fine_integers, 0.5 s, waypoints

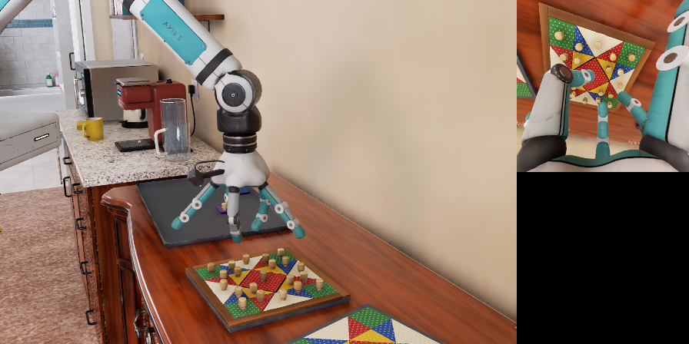R 641 10 116, 0 0 -100, 2 100 0, 49, tips 0 -33 147, 113 -37 129, 19 26 147, -19 26 146, -113 -36 129. Camera 875 -911 499, -21 94 -28, 98 21 -1
64099,979,11598,237,31392,-26,4920,0,-3284,14682,11258,-3680,12938,1941,2643,14668,-1886,2606,14633,-11250,-3636,12921

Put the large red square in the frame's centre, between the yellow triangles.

53612,897,19441,180,31439,-14,4856,0,-3233,14679,11241,-3607,12979,1959,2650,14664,-1876,2692,14623,-11261,-3630,12912
